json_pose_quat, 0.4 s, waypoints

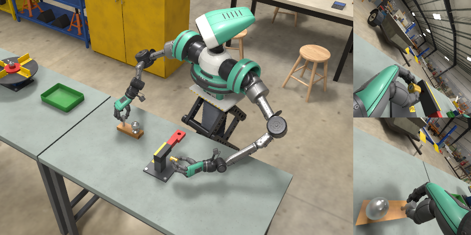R 491 -241 84, -1 0 -100, 96 -27 -1, 13, tips 15 31 124, 25 58 126, 6 59 125, -10 40 62, -21 39 56. L 517 205 110, 25 -97 0, -97 -25 1, 18, tips 16 -29 124, 24 -61 126, 6 -63 125, -10 -43 56, -22 -42 51. Base. Camera 1394 1057 1482, -53 -52 -66, -71 70 2
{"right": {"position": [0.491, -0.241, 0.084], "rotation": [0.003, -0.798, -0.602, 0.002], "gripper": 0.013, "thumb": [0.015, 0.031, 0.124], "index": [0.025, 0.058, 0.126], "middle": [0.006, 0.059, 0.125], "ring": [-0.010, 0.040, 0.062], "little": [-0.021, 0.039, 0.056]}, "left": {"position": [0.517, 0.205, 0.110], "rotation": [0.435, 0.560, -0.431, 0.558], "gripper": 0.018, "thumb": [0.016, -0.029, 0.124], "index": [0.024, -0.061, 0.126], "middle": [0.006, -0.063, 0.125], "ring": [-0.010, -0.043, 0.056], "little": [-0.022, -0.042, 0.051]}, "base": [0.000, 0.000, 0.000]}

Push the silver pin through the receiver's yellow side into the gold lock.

{"right": {"position": [0.491, -0.241, 0.104], "rotation": [-0.004, -0.798, -0.602, 0.000], "gripper": 0.001, "thumb": [0.016, 0.045, 0.120], "index": [0.023, 0.051, 0.123], "middle": [0.005, 0.052, 0.122], "ring": [-0.010, 0.040, 0.058], "little": [-0.021, 0.039, 0.053]}, "left": {"position": [0.517, 0.206, 0.111], "rotation": [0.432, 0.563, -0.434, 0.555], "gripper": 0.004, "thumb": [0.019, -0.048, 0.118], "index": [0.022, -0.051, 0.121], "middle": [0.006, -0.054, 0.121], "little": [-0.021, -0.042, 0.051]}}
